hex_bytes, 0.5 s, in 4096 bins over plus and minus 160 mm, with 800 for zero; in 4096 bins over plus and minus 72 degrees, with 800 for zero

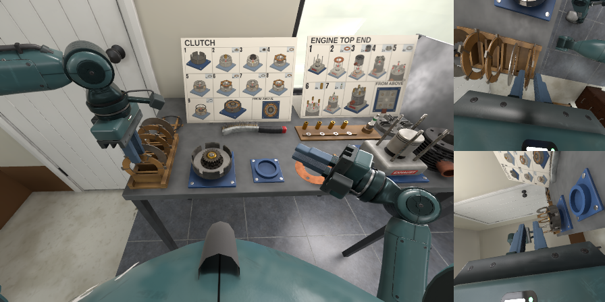R 171 298 285, -79 -1 62, -1 100 0, 16. L -221 316 298, 0 100 0, 2 0 -100, 20. Base. Camera 434, 0 72 70, 100 0 0

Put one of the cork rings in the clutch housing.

800800800800800800DB78037FE7F2800800800FEF800800800
